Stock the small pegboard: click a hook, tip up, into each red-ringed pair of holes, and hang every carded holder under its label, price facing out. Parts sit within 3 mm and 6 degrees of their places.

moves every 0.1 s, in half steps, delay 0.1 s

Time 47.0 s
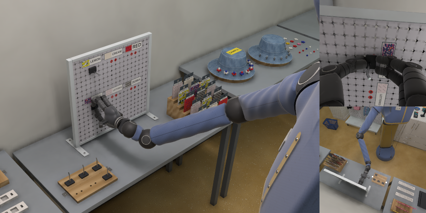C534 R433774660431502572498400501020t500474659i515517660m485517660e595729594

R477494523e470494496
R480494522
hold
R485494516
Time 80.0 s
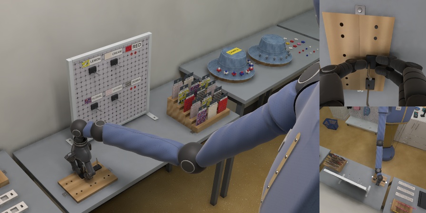C534 R426823590500600500431500573020t500474659i515517661m485517661e544745534

R501478498
R502468497502500501500
R502460497506500505500
R502452497513500513500
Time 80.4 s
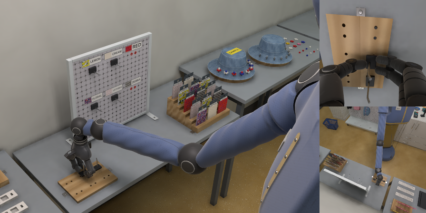C534 R426818590499600501431498573020t500474659i515517661m485517661e546747532

R504448495519500518500
R505444494524498521500
R505440497526498525500
R514438508527500527500
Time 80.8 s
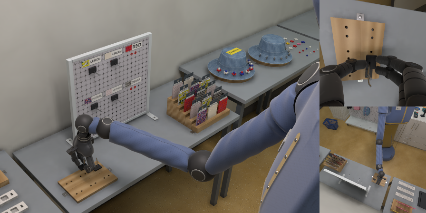C534 R427808590487598514432481571020t500474659i515517661m485517661e556754532

R524436521526500525500
R539436544524498524500e590514564
R550436560521498522500
R557438570519500521500
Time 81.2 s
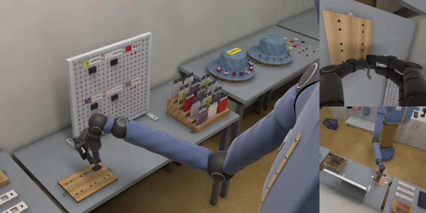C534 R433793597467588535439453563020t500474659i515517661m485517661e581760545

R557440570518500519500
R555442569519500518500
R557440570519500518500
R557440570519500518500
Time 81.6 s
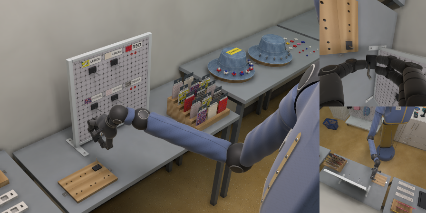C534 R443781611457578545446438556020t500474659i515517661m485517661e595760556

R557442570519500518500
R555442569519500518500
R555442569519500521500e590460566
R555440569519500521500e589454565
